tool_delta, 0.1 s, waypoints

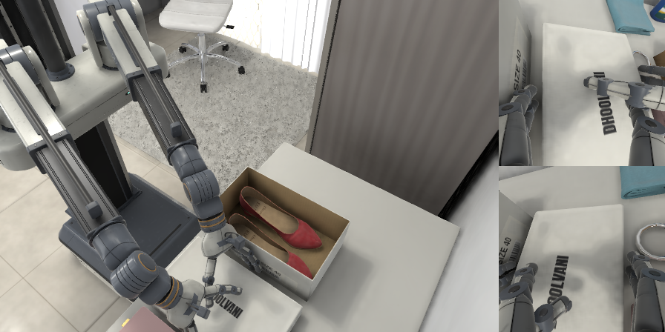R -62 838 284, 61 79 -9, -42 23 -88, 126, tips 0 -75 146, 12 74 147, -12 74 147. L -39 838 376, 28 79 -54, -70 -22 -68, 126, tips 0 75 145, 12 -74 146, -12 -74 147. Camera 891, 0 75 66, 100 0 0

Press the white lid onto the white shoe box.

R496501506500500500500t500500500i500500500m500500500 L495499507500500500500t500501501i500499500
